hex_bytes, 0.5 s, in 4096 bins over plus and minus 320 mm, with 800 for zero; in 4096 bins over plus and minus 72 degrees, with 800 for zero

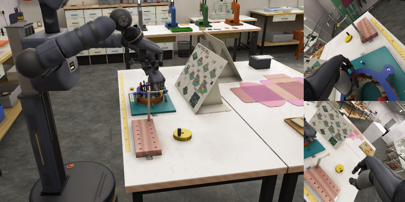R -13 310 949, 0 100 0, 92 0 39, 4, tips 15 33 125, 16 61 125, 6 43 74, -10 40 66, -21 39 59. L -3 561 1319, 2 100 3, -39 -2 92, 2, tips 17 -34 106, 18 -57 107, 7 -45 63, -10 -43 56, -22 -41 51. Base. Camera 629, -1 41 91, 100 3 0

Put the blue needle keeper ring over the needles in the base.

800800800800800800F478008008008008008008008008008008008008008008008007FE828800800800FFF800800800800800800800800800800800800800800800800800800
